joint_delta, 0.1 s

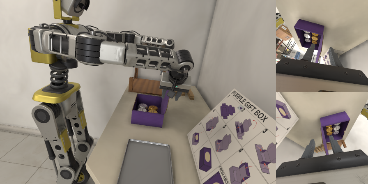R joints 92 36 -97 54 129 -78 -76, 577 -190 1048, -3 57 -82, -100 -1 3, 47. L joints 90 37 -93 52 126 -81 -78, 578 209 1047, -3 -57 -82, 100 0 -3, 45. Torso joints 474. Base. Camera 487 -885 1311, -7 93 -35, 99 11 10

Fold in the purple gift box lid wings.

R512496474497520507494491 L500500500502500501502493 T498 B500500500
